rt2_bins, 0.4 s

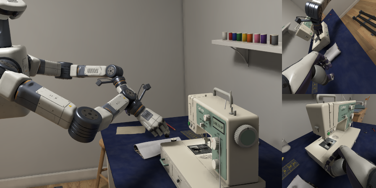R 681 -113 872, 56 25 -79, 36 -93 -5, 0, tips 15 38 124, 16 55 126, 6 43 68, -10 42 60, -21 41 54. L 570 204 895, 17 3 -98, -25 97 -2, 19, tips 15 -30 124, 21 -63 125, 4 -64 125, -13 -64 122, -28 -66 109. Base. Camera 328 -1536 1342, 17 96 -20, 98 -19 -5

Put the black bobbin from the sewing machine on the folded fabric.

0 103 181 103 127 128 179 255 128 128 128 128 128 128 128 128 128 128 128 128 128 128 128 128 128 128 128 128 128 206 128 128 128 128 128 128 128 128 128 128 128 128 128 128 128 128 128 128
